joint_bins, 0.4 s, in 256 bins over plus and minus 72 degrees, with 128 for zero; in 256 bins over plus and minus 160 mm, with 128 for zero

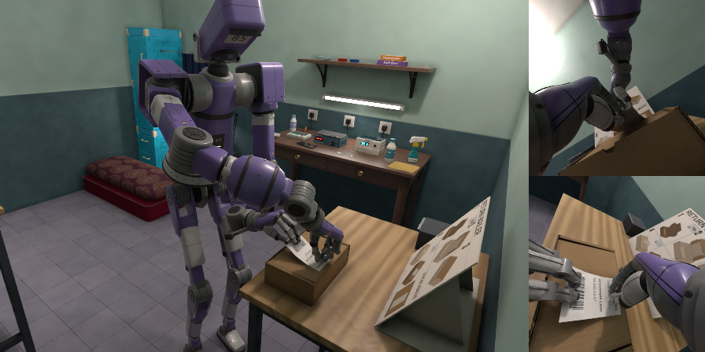R joints 92 16 -97 58 109 -45 -46, 560 20 890, -1 -3 -100, 24 97 -3, 4, tips 15 37 124, 24 57 125, 6 56 125, -10 40 66. L joints 27 2 -58 79 -95 -76 101, 478 -6 905, 86 27 -42, -40 -13 -91, 0, tips 15 -41 123, 23 -51 125, 6 -52 124, -10 -43 56. Torso joints 493. Base. Camera 1042 -592 1429, -72 59 -38, 62 78 5

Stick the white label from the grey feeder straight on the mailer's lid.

127 130 128 131 126 130 129 12 128 128 128 128 128 128 128 128 128 128 128 128 128 128 128 128 128 128 128 0 128 128 128 128 128 128 128 128 128 128 128 128 128 128 128 128
